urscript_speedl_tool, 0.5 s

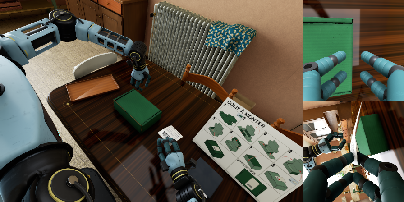R 122 563 315, -29 17 94, -12 97 -21, 0, tips 18 -4 130, 19 5 131, -19 4 130, -19 -6 130. L 15 555 637, 14 98 16, 68 -21 70, 22, tips 18 19 131, 19 -19 131, -19 -19 131, -19 19 131. Base. Camera 715, 9 72 69, 99 -13 0

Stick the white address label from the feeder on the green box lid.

speedl(in_tool([-0.071, -0.036, 0.212, -0.02, -0.04, 0.14]), a=5) # right
rq_move(255) # right
set_thumb([0.000, 0.000, 0.000]) # right
set_index([0.000, 0.000, 0.000]) # right
set_middle([0.000, 0.000, 0.000]) # right
set_ring([0.000, 0.000, 0.000]) # right
speedl(in_tool([0.000, 0.001, 0.001, 0.00, 0.00, 0.00]), a=5) # left
rq_move(205) # left
set_thumb([0.000, 0.000, 0.000]) # left
set_index([0.000, 0.000, 0.000]) # left
set_middle([0.000, 0.000, 0.000]) # left
set_ring([0.000, 0.000, 0.000]) # left
set_base([0.000, 0.000, 0.000])
